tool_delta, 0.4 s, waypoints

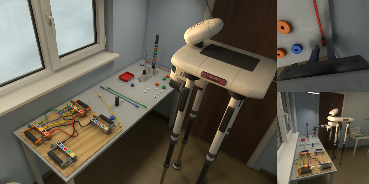R 501 1113 1864, 8 99 9, 59 -12 80, 24. Base. Camera 1155, 4 60 80, 100 -7 0

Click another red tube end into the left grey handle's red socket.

R501503532500500501500
